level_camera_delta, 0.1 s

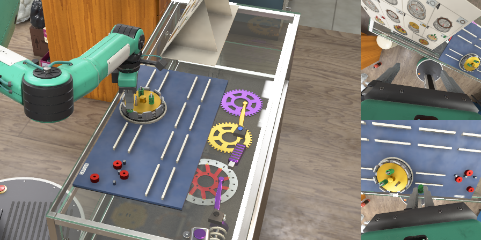R -121 1056 1315, 0 100 -1, 0 -1 -100, 15. L -61 866 1790, 0 100 0, 0 0 -100, 110. Base. Camera 1170, 1 65 76, 100 -2 0

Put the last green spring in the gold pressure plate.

R507502547501500500485 L500500500500500500500 B500500500
